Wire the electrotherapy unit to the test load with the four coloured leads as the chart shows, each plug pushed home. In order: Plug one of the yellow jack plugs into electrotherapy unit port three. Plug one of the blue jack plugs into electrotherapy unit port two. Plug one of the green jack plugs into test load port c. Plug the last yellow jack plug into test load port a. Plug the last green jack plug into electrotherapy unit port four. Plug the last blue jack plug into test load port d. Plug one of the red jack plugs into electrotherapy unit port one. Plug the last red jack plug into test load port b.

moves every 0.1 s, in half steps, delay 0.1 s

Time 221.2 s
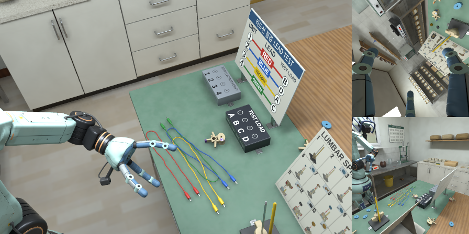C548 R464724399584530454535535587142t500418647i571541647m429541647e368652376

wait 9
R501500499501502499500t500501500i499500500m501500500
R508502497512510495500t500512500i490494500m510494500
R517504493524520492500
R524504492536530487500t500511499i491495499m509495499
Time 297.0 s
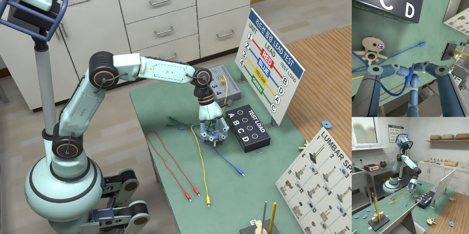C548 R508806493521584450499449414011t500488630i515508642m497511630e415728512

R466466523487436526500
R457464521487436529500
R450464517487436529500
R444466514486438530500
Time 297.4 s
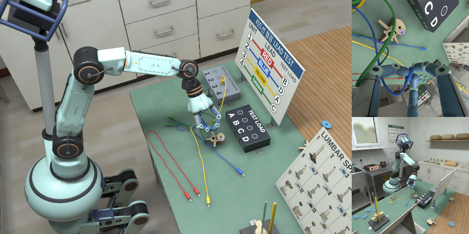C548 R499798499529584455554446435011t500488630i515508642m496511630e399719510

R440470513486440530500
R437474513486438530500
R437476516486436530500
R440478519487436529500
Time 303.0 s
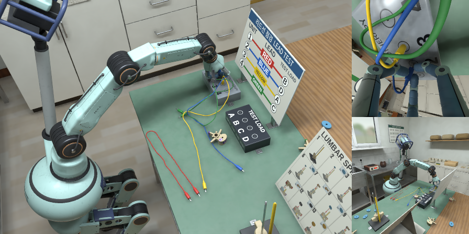C548 R517815593524592531418502557012t500488630i515508642m496511630e427745532

R494506495495500506500
R494508495493500507500
R497508497492498509500
R499508499489498512500
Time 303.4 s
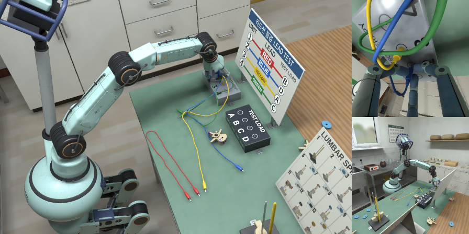C548 R516815591520594526418501557011t500488630i515508642m496512630e429747533

R500510500486498512500
R500512500488498511500
R499510499
R499508499497500503500i500499500
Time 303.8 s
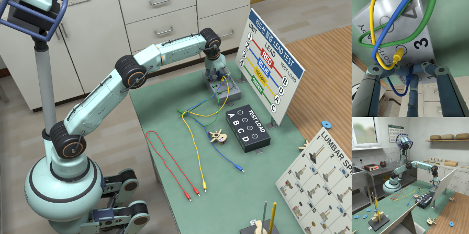C548 R516816591513597520417500556011t500488630i513508641m496512630e432754536

hold
Ri501499501
Ri501498501
hold
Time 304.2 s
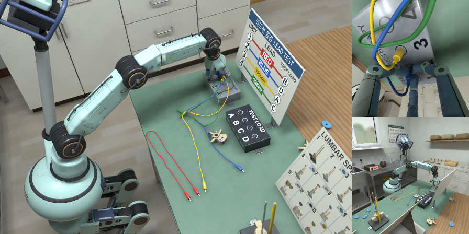C548 R516816591513597519417500556010t500488630i513507641m496512630e432755536

Ri502499501
Rt500506497i500501498m501488496
Rt500494503i502503489m488498503
Rt500493503i503503489m486498503
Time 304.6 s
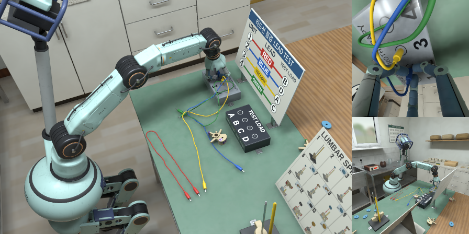C548 R516816591513597519417500556010t500487631i512507638m495511630e432755536

Ri503502493m486499503
Ri502501499m491499501
R500496503497500503500t500501500i500500502m500499500
R500490503493500505500
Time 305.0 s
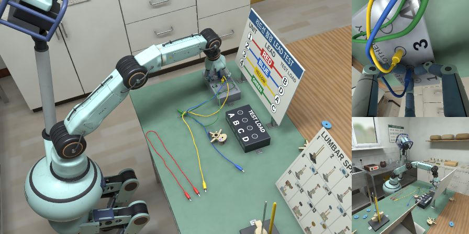C548 R516817591512597519417500556022t500481633i515509631m481509633e433755536

R503488503490500508500i500500501m504500500
R502488504490500508500t500501499
R500494503492500506500
hold
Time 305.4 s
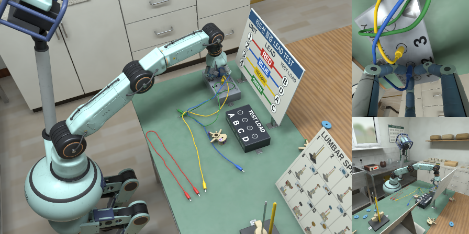C548 R516815592508599512417499556019t500483633i515509633m485509633e437765540

R499500499
hold
hold
hold
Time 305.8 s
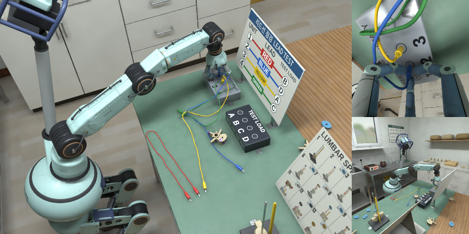C548 R516814592507599511417499556018t500483632i515509633m485509633e438768542

Rt500504500i495497500m505497500
hold
Rt500504501
Rt500498500i495497499m505497499
Ri495497500m501500500
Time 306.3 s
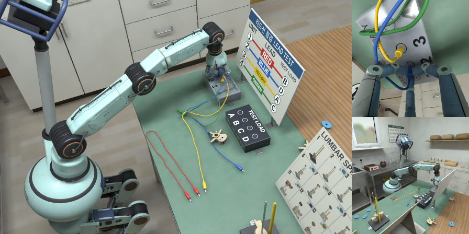C548 R516814592507599511417499556010t500486633i511506633m488507633e438768542

Rt500503498i496498497m505498497
Rt500511494i489494490m512493490
Rt500515491i485492485m517491485
R500502500t500513492i485492487
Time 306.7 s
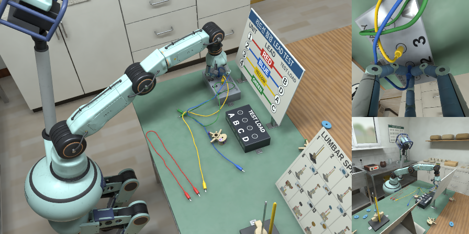C548 R516815592507599511417499556008t500486632i509505633m490506633e438768542

R500506500i485491487m515490487
R501510501t500514491i483490485m517489485
R501516501t500515489i481489482m519488482
R501520501t500517488i480488480m520487480
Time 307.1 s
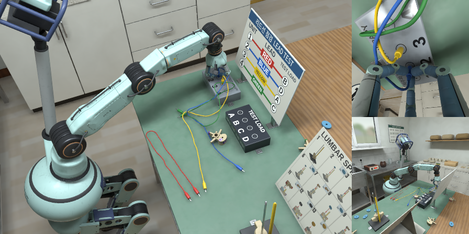C548 R516815591507599511417500556007t500487632i509505632m491506632e438768541

R500522503
R502524504
R503524503
hold
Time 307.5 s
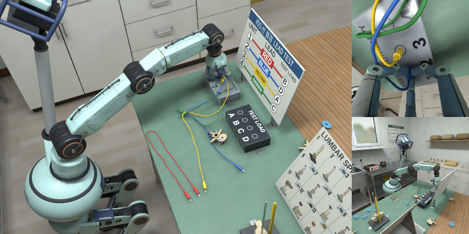C548 R516816591507599511417500556007t500487632i509506632m491507632e437766541

hold
hold
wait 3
R500516503t500515490i482489483m519488483
R500514503t500507494i491494491m510493491
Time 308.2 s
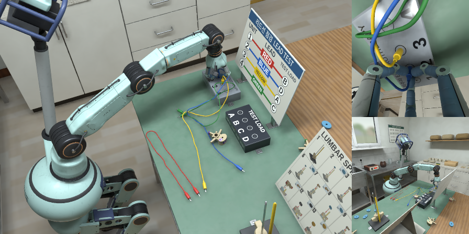C548 R516816591508599511417500556007t500487632i509506632m491507632e437766541

Rt500497499i503501498m497500498
Rt500493501i509505501m491504501
R501510501t500492502i510506502m490505502
R501502501t500493502i509505503
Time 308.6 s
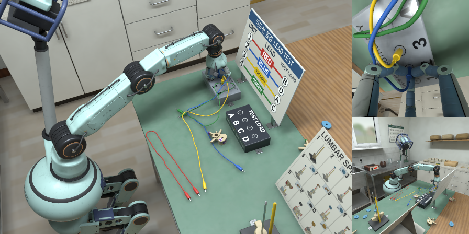C548 R516818591507599511417500556012t500484631i511506630m489507630e437766541

R500492500t500495501i504502501m497502501
R500486500t500497501i501500500
R496466499
R488444495i499500500m501499500
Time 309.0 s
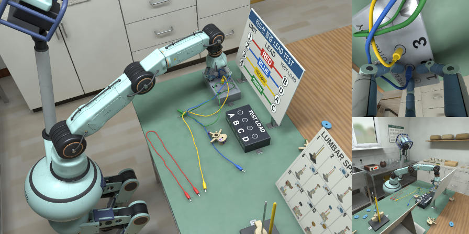C548 R516816592507599511417499556028t500477633i519511632m482511633e437767541

R475426486500508506500t500501500
R463424472501518511500
R452452457500536524500t500502500
R446482446502552537500t500502499
